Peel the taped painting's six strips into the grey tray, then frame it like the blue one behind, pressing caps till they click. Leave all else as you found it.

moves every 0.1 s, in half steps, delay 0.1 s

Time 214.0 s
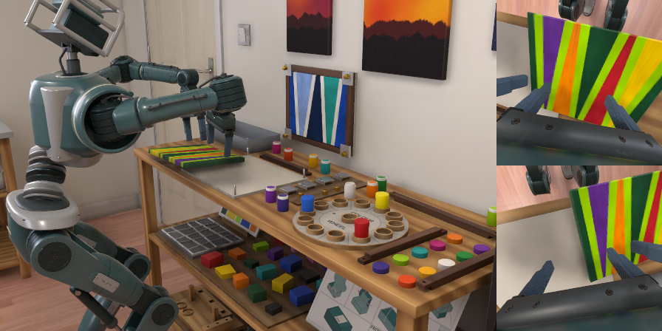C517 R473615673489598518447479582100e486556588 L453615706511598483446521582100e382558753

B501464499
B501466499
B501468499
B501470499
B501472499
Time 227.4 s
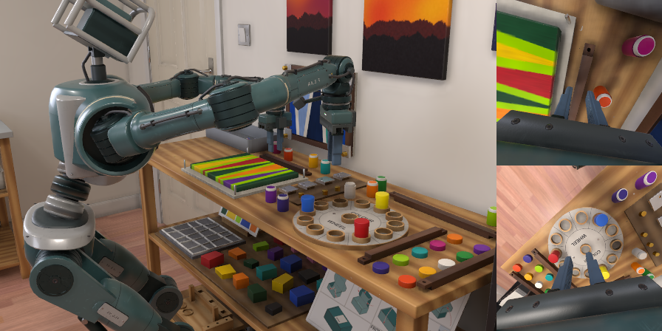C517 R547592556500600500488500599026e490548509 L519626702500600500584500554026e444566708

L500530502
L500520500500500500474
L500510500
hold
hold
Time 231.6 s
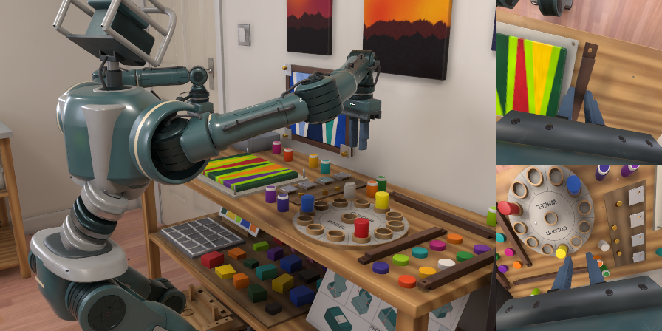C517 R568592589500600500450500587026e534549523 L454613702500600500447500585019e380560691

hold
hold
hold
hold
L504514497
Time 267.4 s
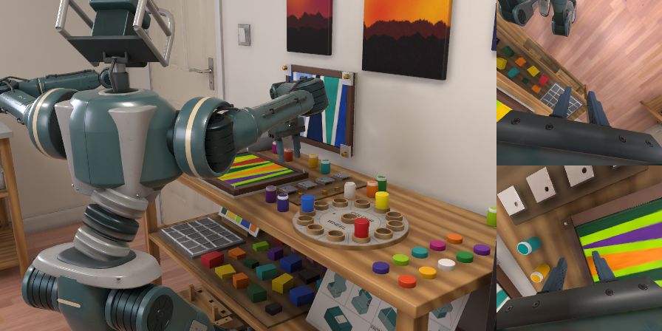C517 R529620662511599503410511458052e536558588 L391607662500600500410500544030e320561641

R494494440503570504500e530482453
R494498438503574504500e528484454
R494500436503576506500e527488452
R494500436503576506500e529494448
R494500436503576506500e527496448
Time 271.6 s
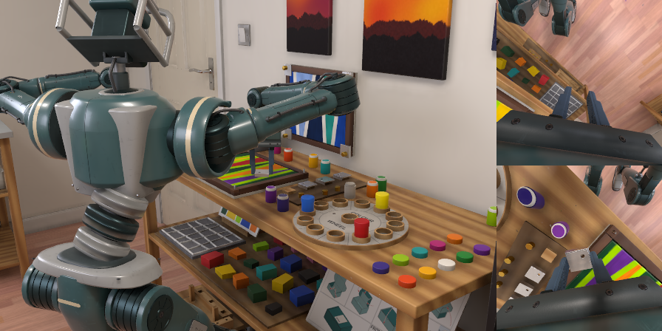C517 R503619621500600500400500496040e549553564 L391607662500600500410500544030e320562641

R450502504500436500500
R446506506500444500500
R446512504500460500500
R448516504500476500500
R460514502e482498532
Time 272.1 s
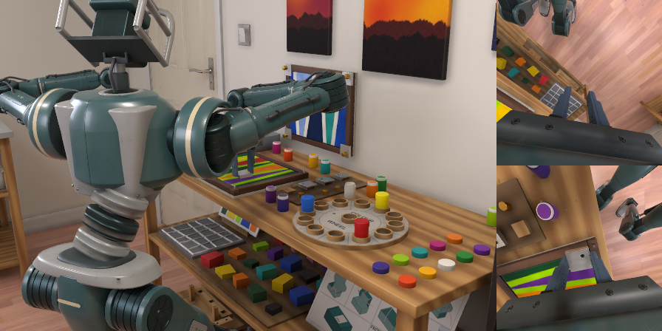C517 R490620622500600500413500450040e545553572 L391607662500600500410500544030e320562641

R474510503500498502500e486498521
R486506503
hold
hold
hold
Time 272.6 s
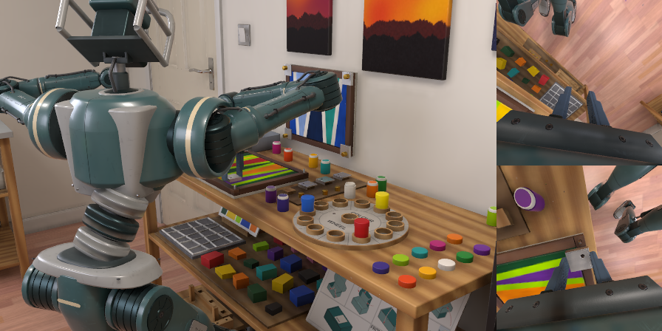C517 R483622623499600500416499446040e542553578 L391607662500600500410500544030e320561641

R508504488500500498500
R514510479500498498500
R513512481
R508512488
R503512495
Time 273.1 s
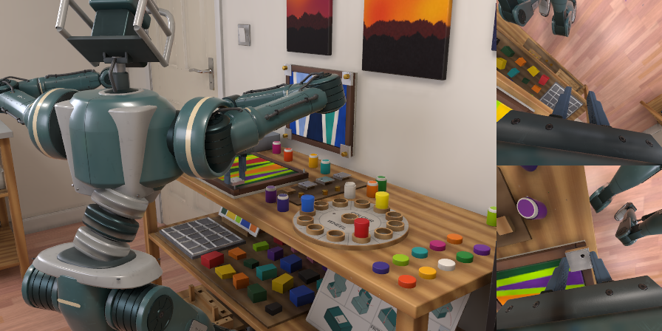C517 R486624619500600500416500446040e544554575 L391607662500600500410500544030e320561641

R502512498
R500512500
R500512500
R500510498
hold
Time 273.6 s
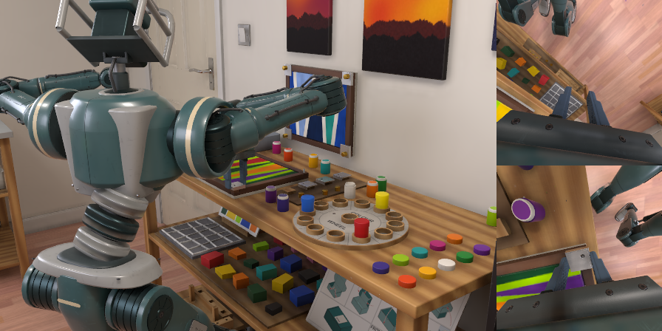C517 R486628619500600499416500446040e544556575 L391607662500600500410500544030e320561641

R500502498
hold
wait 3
R500500500500500500510
R500500500500500500508
hold
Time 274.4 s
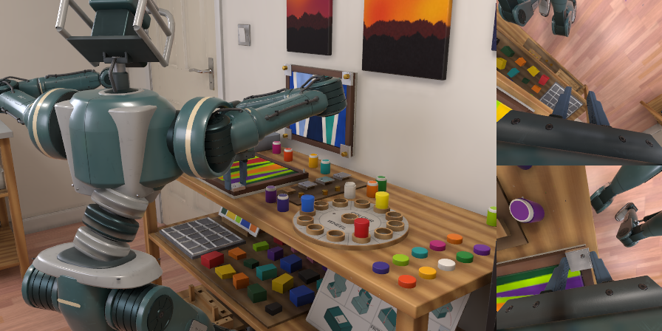C517 R486628618500600500416500446045e544556575 L391607662500600500410500544030e320561641

hold
R502494500
R504482499
R518468497500500500482
R541460492
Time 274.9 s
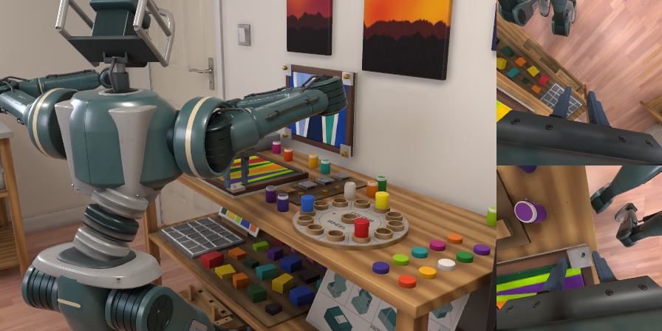C517 R487626618500600500416500446043e545556574 L391607662500600500410500544030e320561641

R573466486e527488432
R602482482
R620494479500502500500
R624500476
R616506477
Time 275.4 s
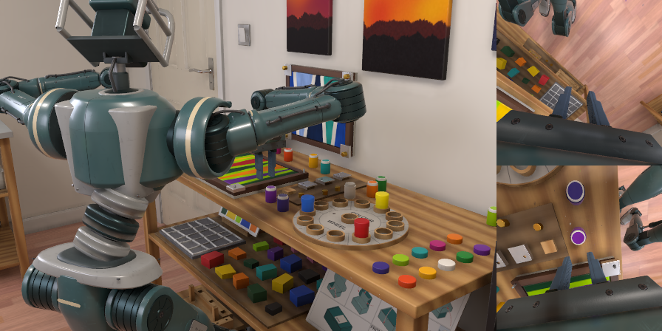C517 R511620614500600500416500446030e552556555 L391607662500600500410500544030e320562641

R602512480
R579514487e505510454
R549510490
R524506495
R510504498
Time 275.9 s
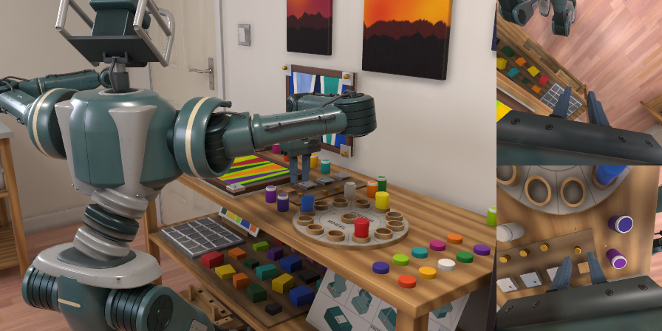C517 R532622609500600500416500446030e555561538 L391607662500600500410500544030e320561641

hold
hold
hold
R498514502
R498530502
R500538502
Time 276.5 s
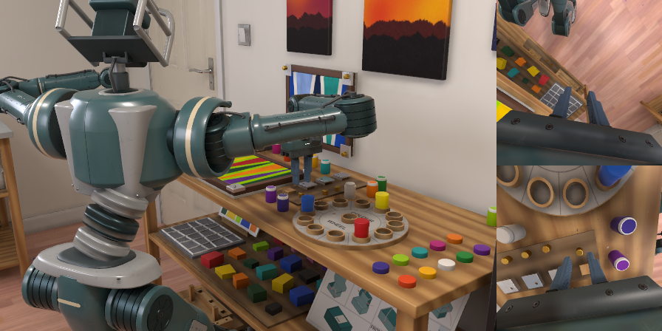C517 R533624610500600500416500446030e555562539 L391607662500600500410500544030e320561641

R500536500
R500530500
R498522500500500500470
R500510500
hold
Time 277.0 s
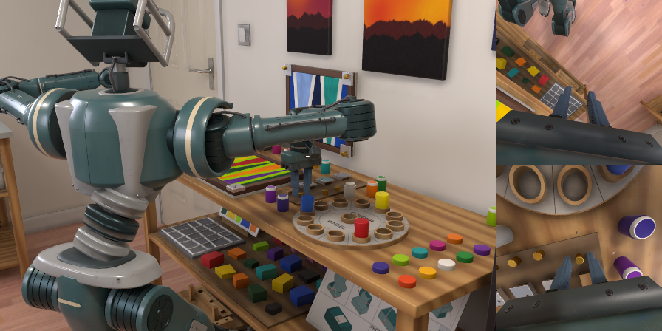C517 R533632610500600500416500446024e555564540 L391607662500600500410500544030e320561641

hold
R500500500
hold
R500498500
R498488500
R496474501
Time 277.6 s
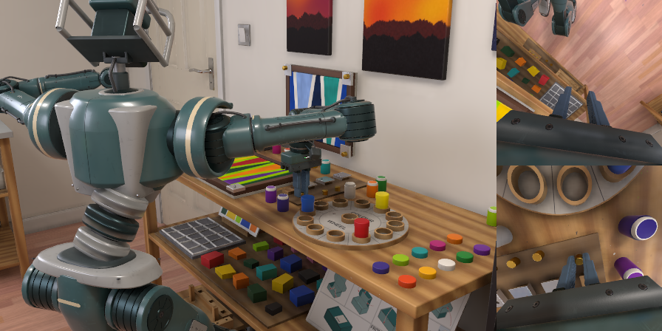C517 R533631610500600500416500446015e555564540 L391607662500600500410500544030e320561641

R490454502
R478442504
R453448509e496474521
R425464515e494470540
R400482519e488474565
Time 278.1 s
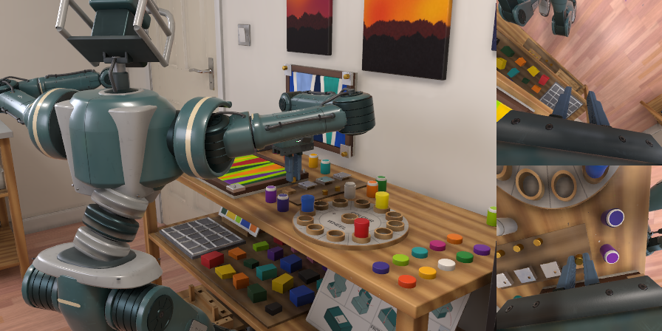C517 R523619612500600500416500446015e554558544 L391607662500600500410500544030e320562641

R382494521e483476581
R378502522e475476590
R384506521e469480592
R399510518e465488584
R417514514e469494569
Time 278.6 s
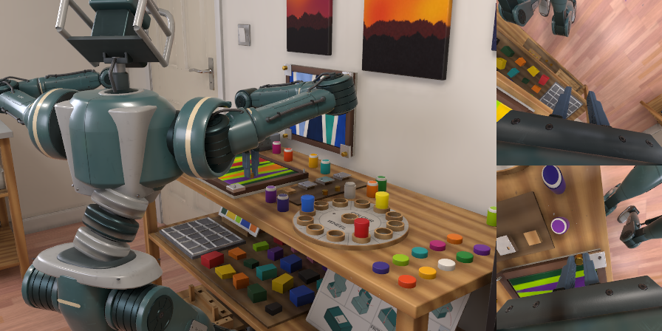C517 R492620617501600500416500446015e547553568 L391607662500600501410500544030e320561641

R445514509e477498547
R467512506
R486506503
R496502501
hold
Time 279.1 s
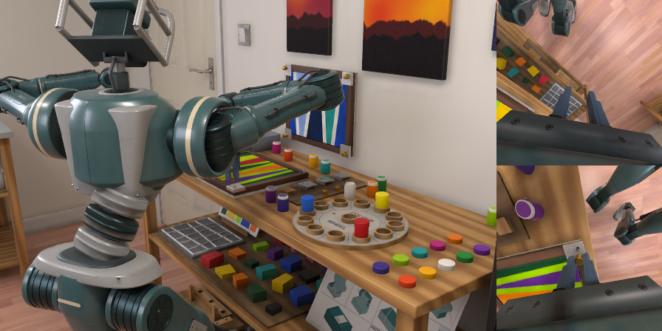C517 R484622619500600500416500446015e543552576 L391607662500600500410500544030e320561641

hold
R507502493
R510504488
R510504488
R506504491
R503508495
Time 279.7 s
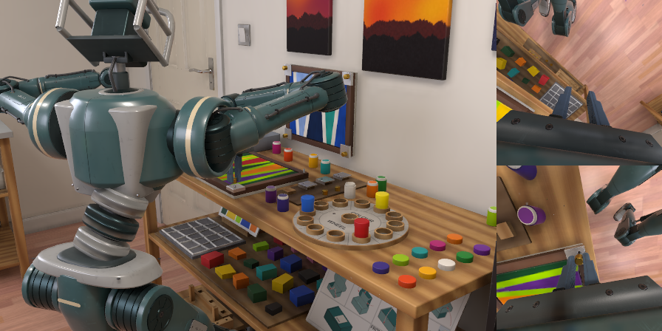C517 R485623616500600500416500446015e545553573 L391607662500600500410500544030e320561641

R500512498
R500514500
R500514500
hold
hold
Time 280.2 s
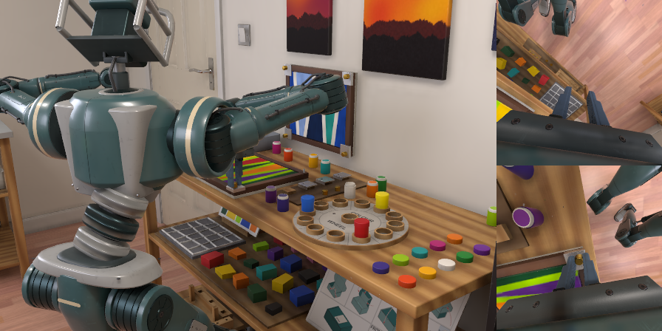C517 R485626616500600500416500446015e545555574 L391607662500600501410500544030e320561641

hold
R500502500500500500510
R500502500500500500506
hold
hold
R500496500
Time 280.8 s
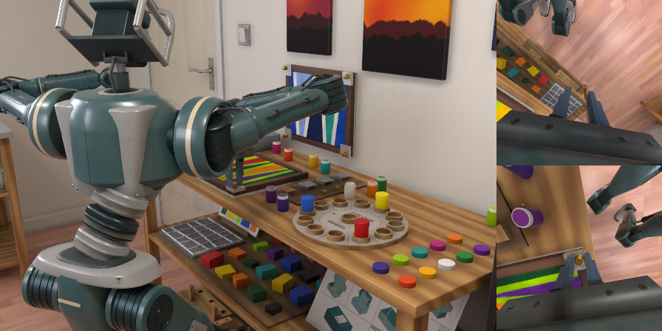C517 R485626616500600500416500446021e545555574 L391607662500600500410500544030e320561641

R500490500
R500484502
R500484502
R500488500
R500494500
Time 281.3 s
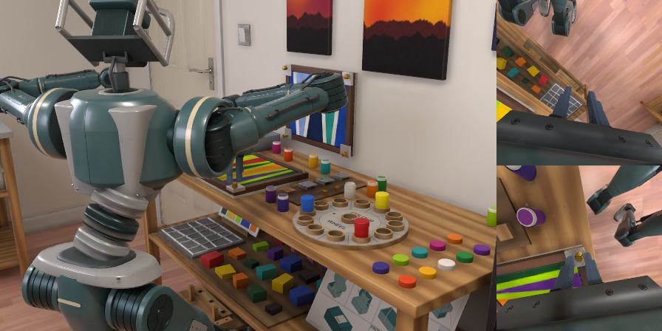C517 R485623616500600500416500446021e545553573 L391607662500600500410500544030e320561641

hold
hold
R500500500500500500479
hold
hold
hold
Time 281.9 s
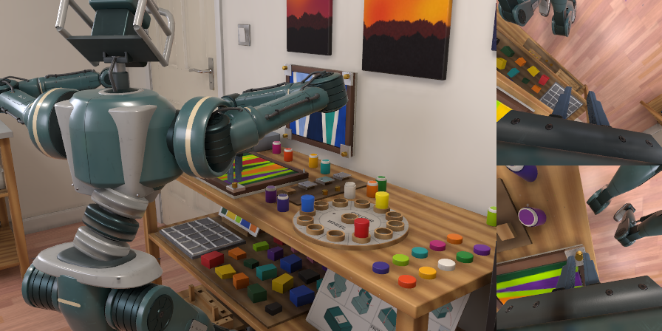C517 R485623616500600500416500446007e545553573 L391607662500600500410500544030e320561641

hold
hold
R500506500
R500516500
R500524498
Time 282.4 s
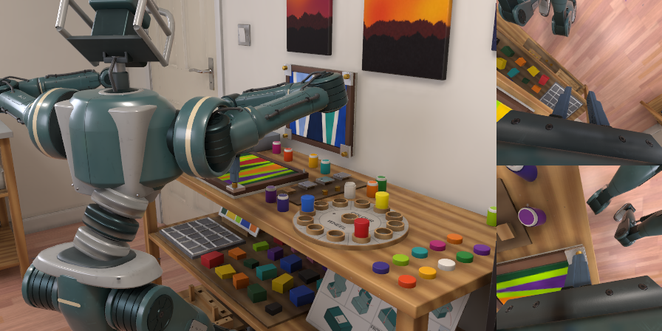C517 R485623616500600500416500446000e545554573 L391607662500600500410500544030e320561641

R500530498
R500534498
R500536498
hold
hold
R500516498
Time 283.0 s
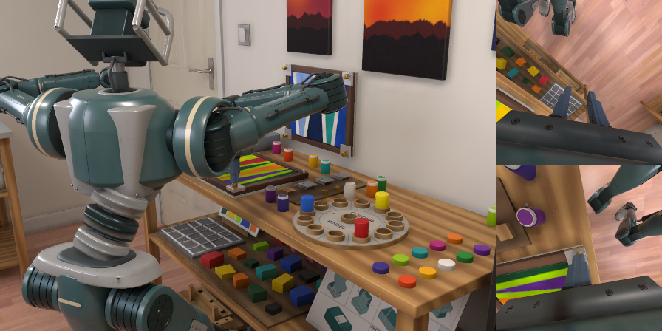C517 R485624616501600501416501446000e545554573 L391607662500600501410500544030e320561641

R502498500498500502521e499492496
R506490501500504502500
R517484505500510500540
R537482513500522500540
R557484520500538500538
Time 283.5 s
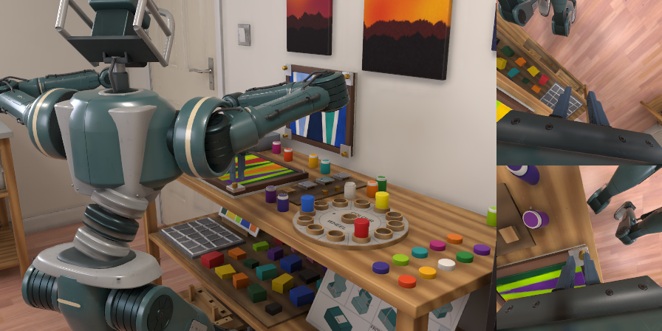C517 R488621617500600500413500451021e545553571 L391607662500600501410500544030e320561641

R576490526500556500500
R589496528500566500500
R594500531500570498500
R594500531500572498500e509502474
R594500531500572498500e506500480
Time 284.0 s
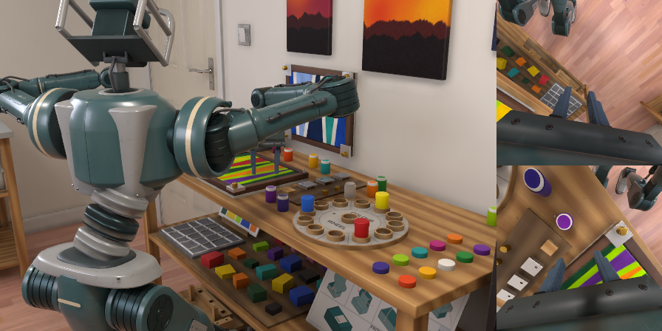C517 R513620625500600500401500512055e550554561 L391607662500600500410500544030e320562641

R594500531502570498500e505502485
R594502531500570498500e503502493
R594502531500570500500
R591502529500564500500
R587504528500556498500
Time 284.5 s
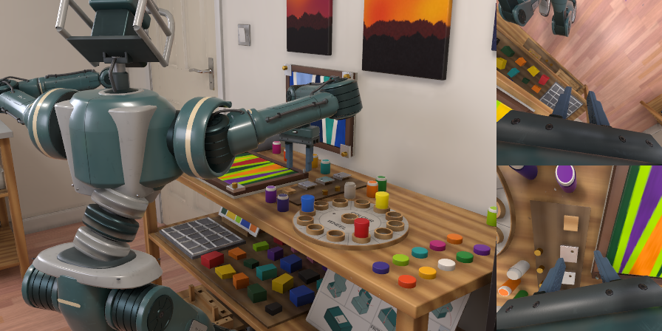C517 R538620633499600500428500570055e551556560 L391607662500600501410500544030e320561641

R578506526502540498500
R565508522502524498500
R546506516502512500500
R527504511
R513504506500500498500
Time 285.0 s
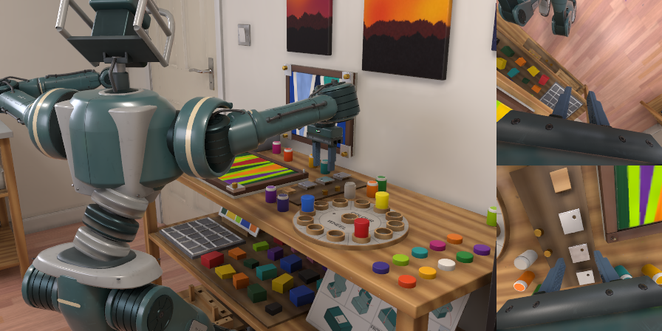C517 R553621638499600500446499584055e550558563 L391607662500600500410500544030e320561641

R504502501
hold
hold
R500514500
R500530500e499504506
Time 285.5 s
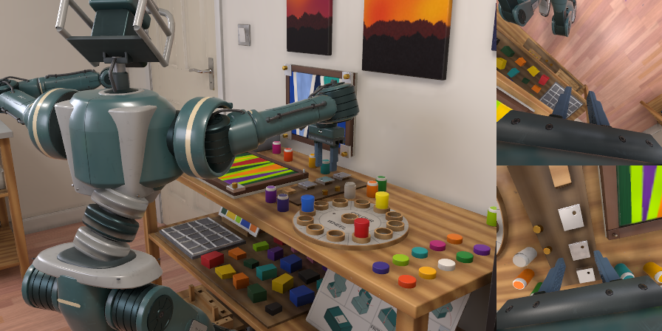C517 R554622638500600500445500584055e550558564 L391607662500600500410500544030e320561641

R498540500
R498536502
R500530500
R500520500500500500460
R500512500500500500460
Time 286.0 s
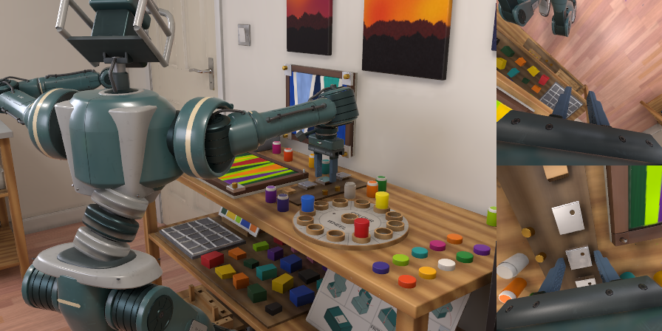C517 R554631638500600500445500584054e550561565 L391607662500600500410500544030e320562641

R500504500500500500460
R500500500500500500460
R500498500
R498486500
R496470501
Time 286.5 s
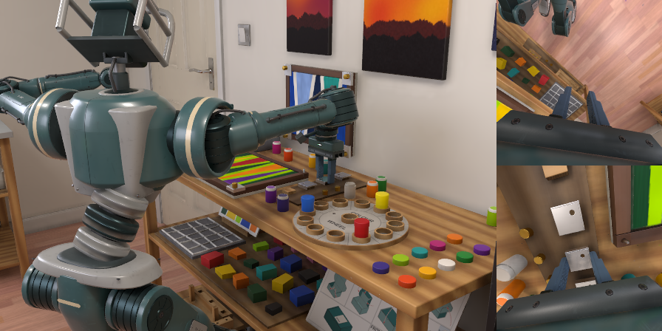C517 R554630638500600500445500584040e550561565 L391607662500600500410500544030e320562641

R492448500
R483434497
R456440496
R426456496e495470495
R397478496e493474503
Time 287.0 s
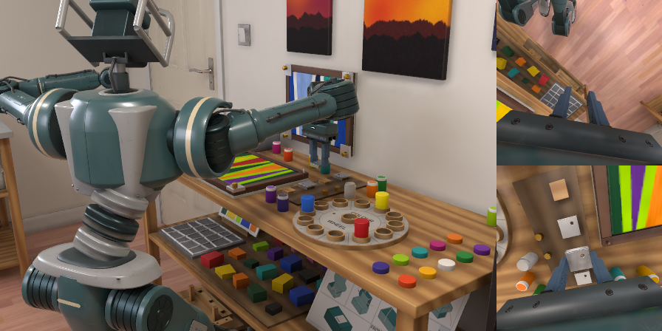C517 R544616638501600500445500584041e549555563 L391607662500600500410500544030e320561641

R376492493e490480512
R366500493500502502500e486484523
R366500493e480482534
R366500491e474482544
R368500491e467482551
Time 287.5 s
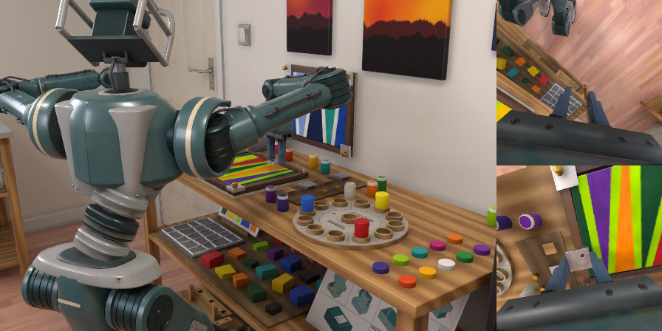C517 R509615636500600500446500584040e545549571 L391607662500600500410500544030e320561641

R372500492
R383498494
R409500495
R440500495500502500500
R473500497
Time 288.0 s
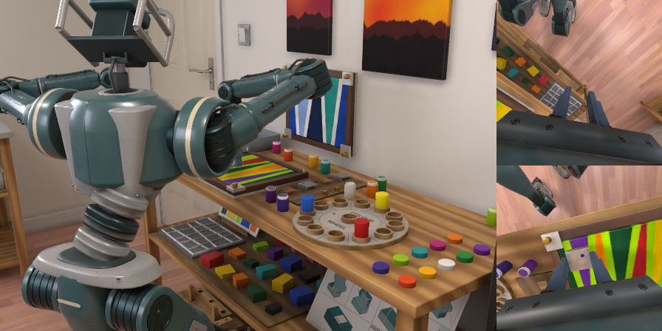C517 R482615634501600500447500585040e535546583 L391607662500600500410500544030e320561641

hold
hold
hold
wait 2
B502503500
B505508500
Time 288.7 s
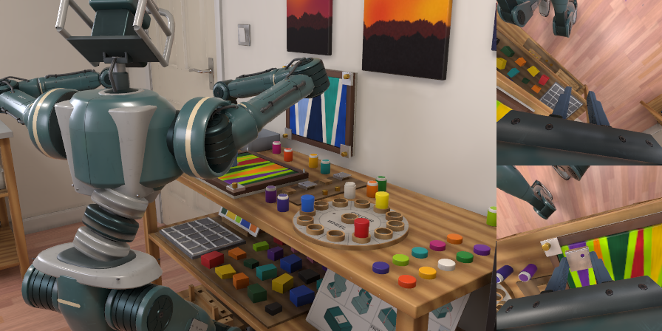C517 R481615634500600500447500585040e535546584 L391607662500600501410500544030e320561641

B508513500
B511518500
B514523500
B517527501
B519531501
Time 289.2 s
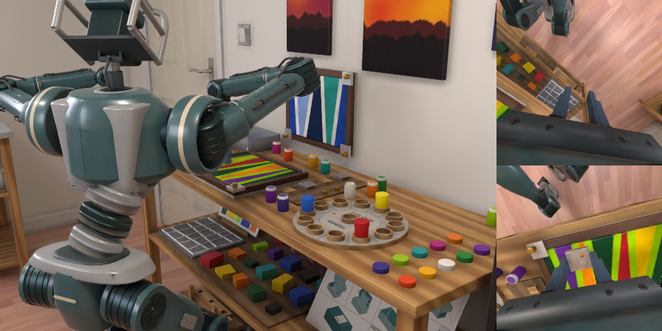C517 R474615645500600500447500585040e528546595 L384607673500600501410500544030e313561652

B520533501
B521535500
B522536500
B523537500
B523536501
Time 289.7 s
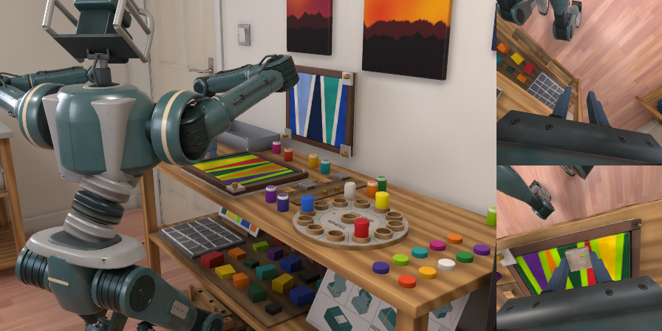C517 R464615662500600500447500585040e518546610 L373607690500600500410500544030e303561666

B521535501
B520532501
B518529500
B516525500
B513521500
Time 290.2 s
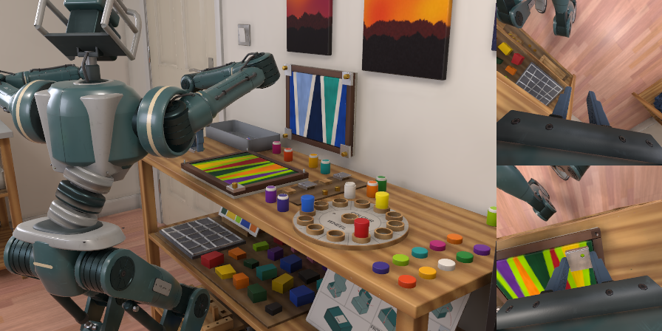C517 R451615681500600500446500584040e505546631 L361608709500600500410500543030e290562687

B510517501
B507512500
B504506500
hold
hold
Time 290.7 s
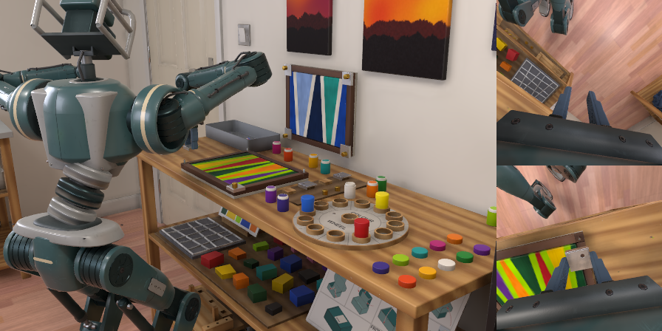C517 R448615686500600500446500584040e502546636 L357607714500600500410500543030e286562692

hold
hold
R500514500
R500528502
R498534502
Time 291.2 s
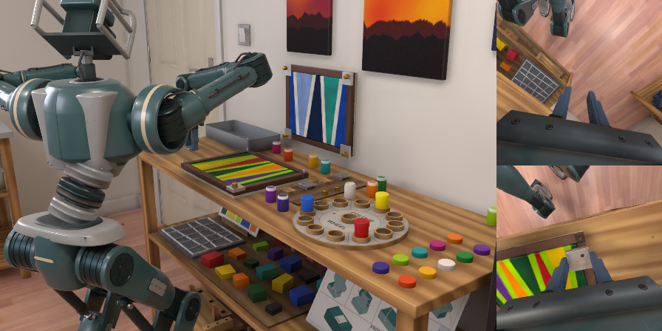C517 R448618686500600500446500584040e502547637 L358607714500600500410500543030e286562692

R500530502
R500520500
hold
hold
hold
R490502492500500502500
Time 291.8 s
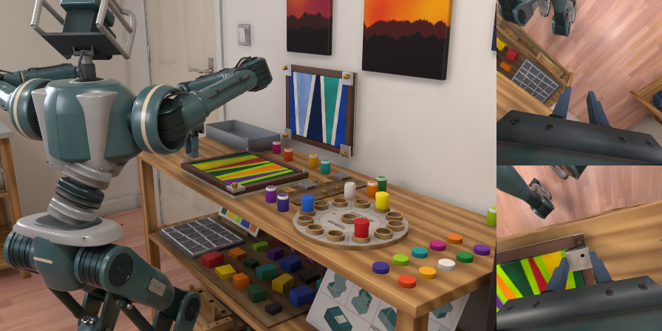C517 R448623686500600500446500584040e502550638 L358607714500600500410500543030e286561692

R481506485
R481508487
R488508492
R495510495
R498512498
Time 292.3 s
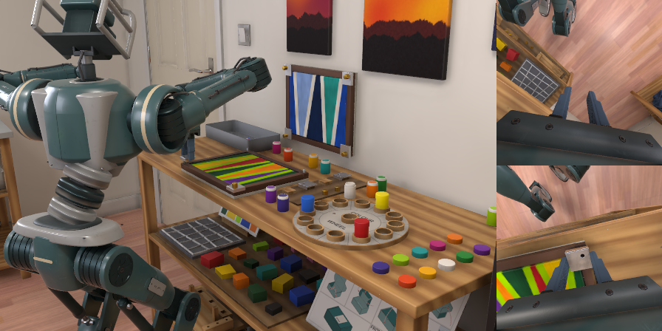C517 R444624684500600500446499584040e501550638 L358607714500600500410500543030e286561692

R500514500
R500514500
R500510500
R498504500
R498502500
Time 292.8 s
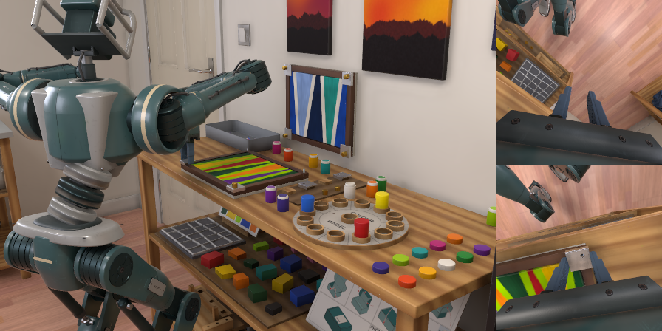C517 R444627684499600500446499584040e501552639 L358607714500600500410500543030e286561692

hold
hold
R500500500498500500510
R500500500498500500508
R500500500500500500500
hold
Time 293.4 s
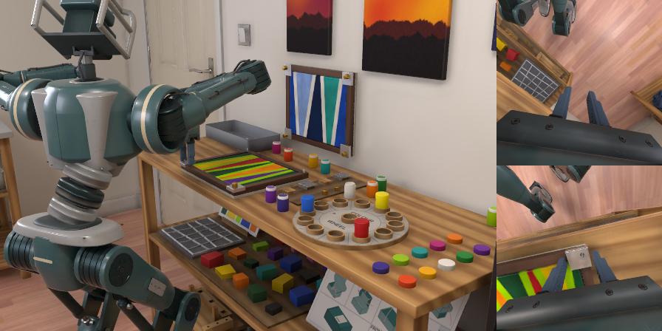C517 R444628684500600500446500584048e501552640 L358607714500600500410500543030e286562692

R502494500
R504482499
R517470495500506500506e510480480
R540464488500514500500e523476461
R570470480500524500500
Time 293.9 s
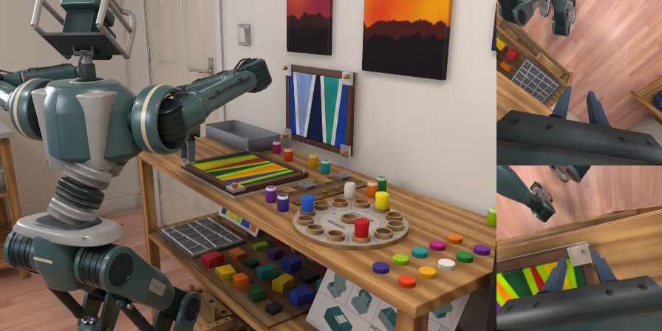C517 R446624683500600500448500585050e502550638 L357607714500600500410500543030e286562692

R597482473500536500500
R614494468500544500500
R619498465500546500500
R621500464498548500500e541512405
R623500464498548500500e531514408
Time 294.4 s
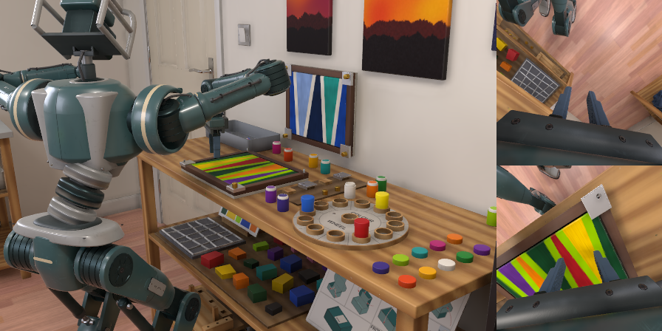C517 R471620676499600501479499598054e515550616 L358607714500600500410500543030e286562692

R623500464500548498500e522518416
R623500464500548498500e517522421
R623500464500548498500e512522426
R623500464500548498500e507522442
R622500466498548498500e504520448
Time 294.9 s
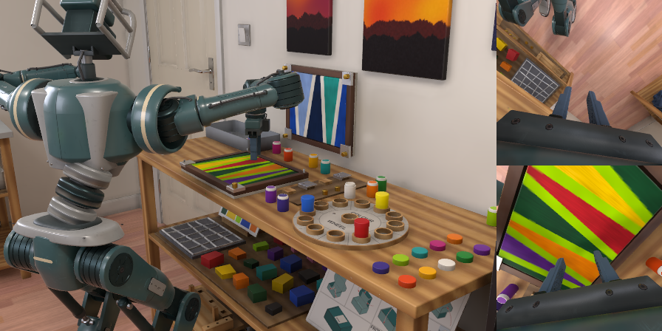C517 R508620665499600501528500596054e521557590 L358607714500600500410500543030e286562692

R624500466500548498500e502518459
R623500464500548498500e501512471
R623500464500548498500e500510482
R622500466500546498500e501506496
R618502467500544498500e501502506
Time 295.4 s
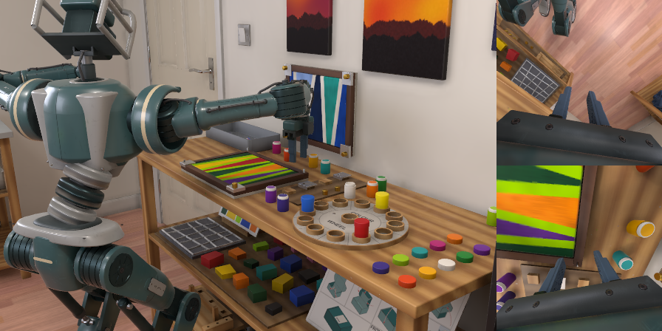C517 R541620655499600500567500574054e522560583 L358607714500600501410500543030e286561692

R608504469500536498500e501500514
R595506473500524498500
R572506482500512498500
R545506491500504498500
R522504498
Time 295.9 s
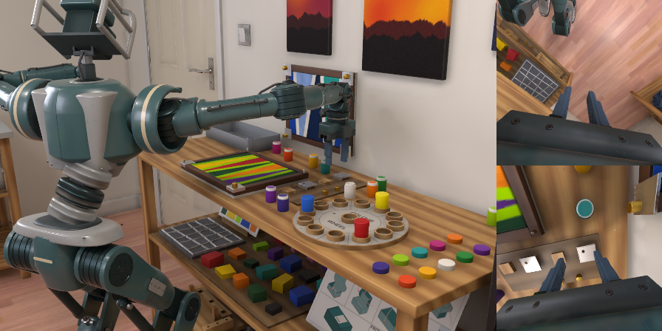C517 R565621648499600500583500555054e522561587 L358607714500600500410500543030e286561692

R508502500
hold
R500500500500500500500
hold
R500508502
R501522504
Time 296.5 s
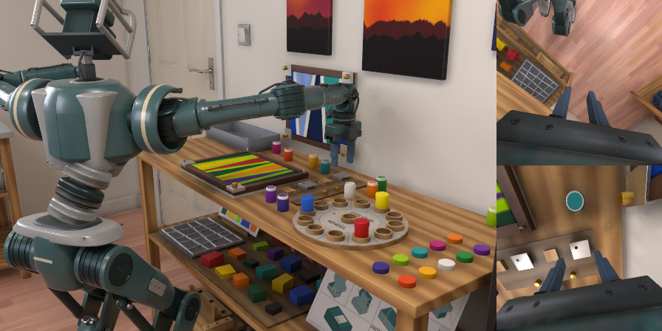C517 R568622647500600500584500555054e522561588 L358607714500600500410500543030e286561692

R501534504
R503540504
R503536504
R500526502
R500514500500500500460
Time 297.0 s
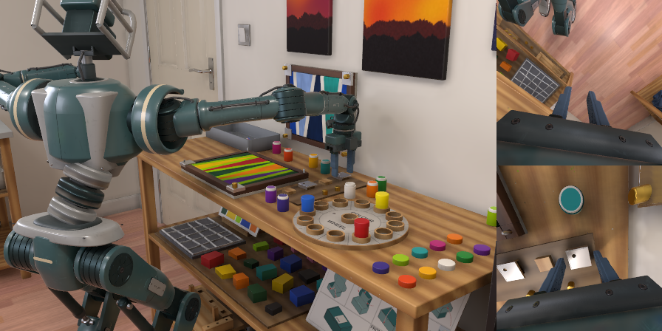C517 R568630648500600500583500555054e522564590 L358607714500600500410500543030e286561692

R500506498500500500460
R500502500500500500460
R500500500500502500460
R500500500500500500490
R500500500500500500490
